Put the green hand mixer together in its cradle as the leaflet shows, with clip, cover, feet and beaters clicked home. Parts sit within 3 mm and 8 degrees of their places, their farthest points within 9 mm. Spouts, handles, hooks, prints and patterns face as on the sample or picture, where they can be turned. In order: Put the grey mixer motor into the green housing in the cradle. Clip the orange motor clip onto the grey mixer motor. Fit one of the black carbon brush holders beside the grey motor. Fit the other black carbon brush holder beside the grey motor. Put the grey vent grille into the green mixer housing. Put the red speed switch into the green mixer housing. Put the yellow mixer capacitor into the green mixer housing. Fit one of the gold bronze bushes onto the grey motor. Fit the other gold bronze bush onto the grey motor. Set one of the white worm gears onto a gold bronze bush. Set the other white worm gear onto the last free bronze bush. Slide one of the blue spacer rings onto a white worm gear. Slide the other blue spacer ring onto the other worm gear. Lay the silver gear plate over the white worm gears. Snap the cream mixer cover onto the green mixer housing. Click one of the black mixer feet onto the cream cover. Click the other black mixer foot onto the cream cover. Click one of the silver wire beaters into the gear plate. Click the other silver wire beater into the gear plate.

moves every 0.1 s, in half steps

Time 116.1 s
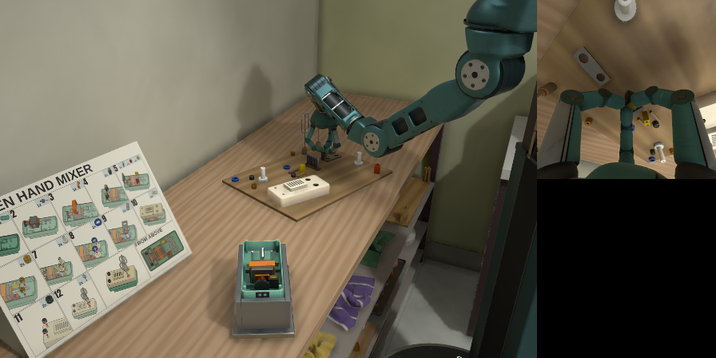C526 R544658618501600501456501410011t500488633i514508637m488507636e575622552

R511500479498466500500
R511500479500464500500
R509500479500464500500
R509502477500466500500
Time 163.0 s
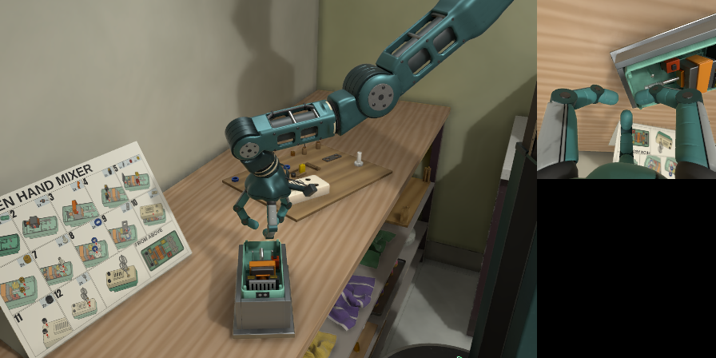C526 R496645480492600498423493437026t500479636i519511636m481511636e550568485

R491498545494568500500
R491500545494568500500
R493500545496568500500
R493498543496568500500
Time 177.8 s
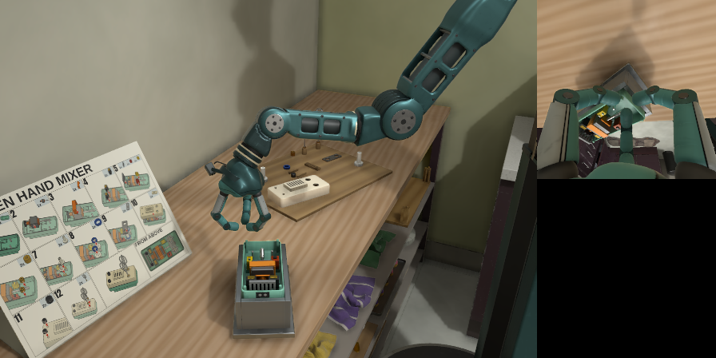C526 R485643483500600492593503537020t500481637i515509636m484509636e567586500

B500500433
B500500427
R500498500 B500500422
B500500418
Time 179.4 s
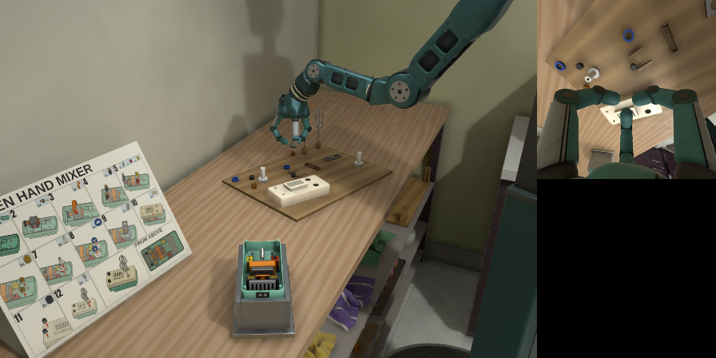C526 R517643596495600495591503459020t500481637i515509636m484509636e586586549

B500500485
R498500496
hold
hold
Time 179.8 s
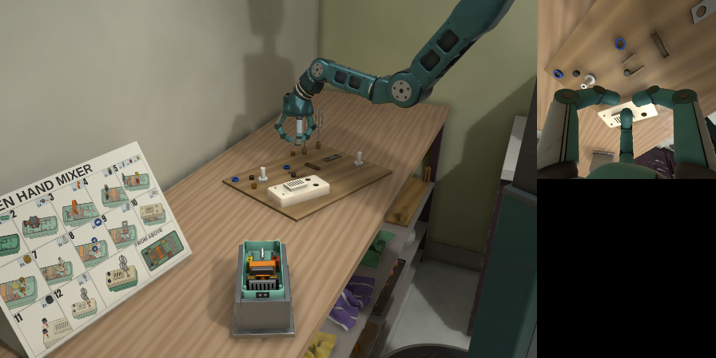C526 R519643599495600495590503457020t500481637i515509636m484509636e587586550

hold
hold
hold
R500488500t500498500i503502500m497502500
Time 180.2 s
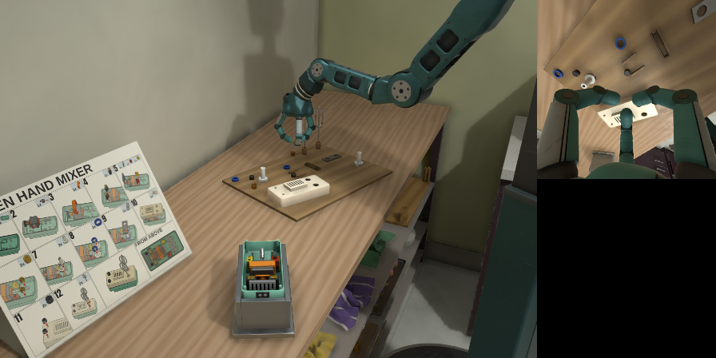C526 R519643599495600495590503457020t500481637i515509636m484509636e587586550

R500476500
R498466500500498500500
R494460498500494500500
R482452495500484500500
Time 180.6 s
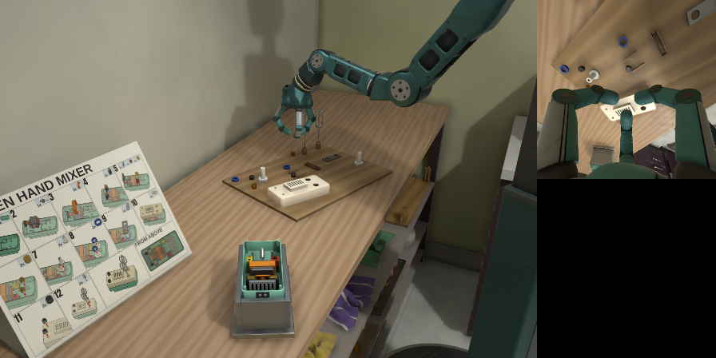C526 R518636599495600495591503459026t500479637i518511636m482511636e587585550

R469446490502474500500
R461444486502466500500
R459442485502462500500
R461444482502462500500
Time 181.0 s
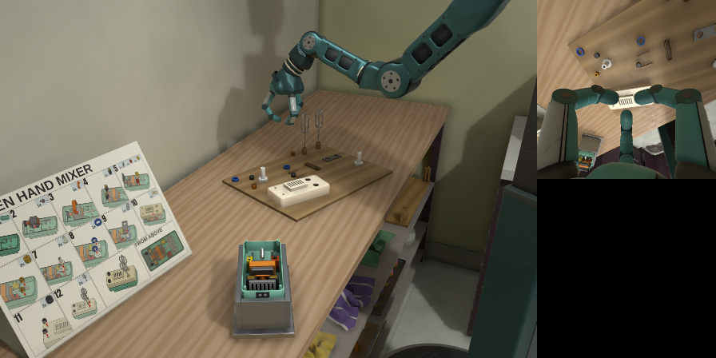C526 R511625596496600496598503480026t500479637i518511637m481511636e581580554

R463444482502462500500
R465444482502462500500
R465444482502462500500
R467446482502462500500
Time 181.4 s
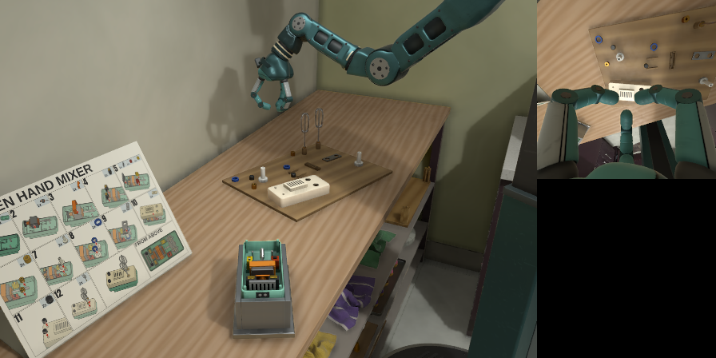C526 R503612592497600497599503511026t500479637i518511637m481511636e574573557

R469446482502462500500
R471446482502464498500
R471446482502464498500
R473446482502462500500
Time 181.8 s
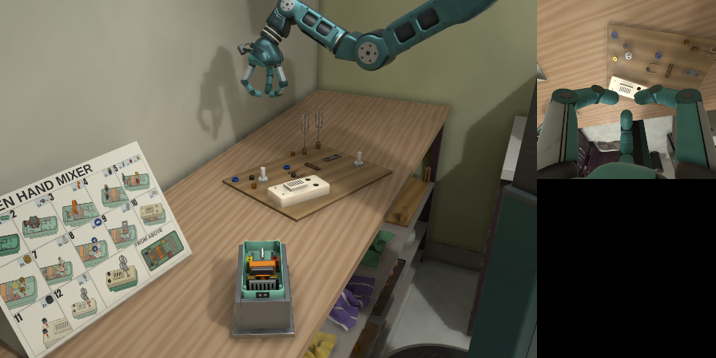C526 R497601588499600498593502537026t500479637i518511637m481511636e566564559

R473446482502462500500
R475444482502462500500
R475444482502462500500
R477446481502462498500
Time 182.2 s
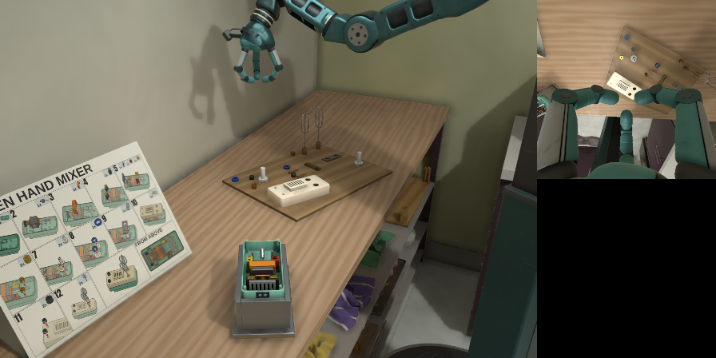C526 R491590584499600500579501561026t500479637i518511637m481511636e559554561

R479446481500464498500
R481448483500464500500
R485456483500468500500
R489480487500478500500
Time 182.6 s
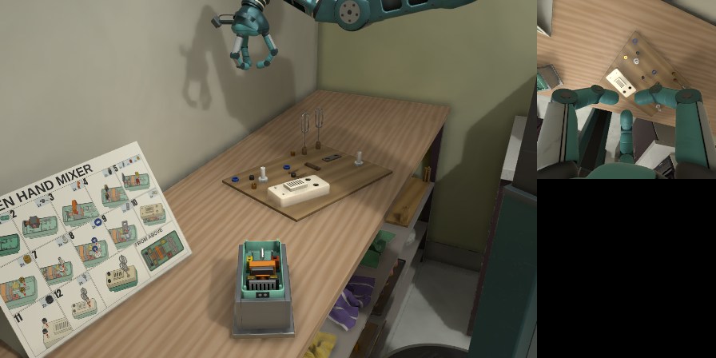C526 R488580581500600500562500578026t500479637i518511637m481511636e553541562

R496504494500490500500
R500518498
R500518500
R500512500
